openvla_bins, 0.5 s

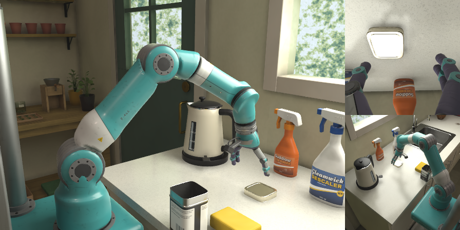R 236 154 963, 20 89 42, -64 -20 74, 99, tips 0 -57 122, 10 56 123, -10 56 123. Camera 477, 0 -97 -25

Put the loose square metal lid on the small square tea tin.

144 151 117 125 134 133 238 128 128 128 128 128 128 128 128 128
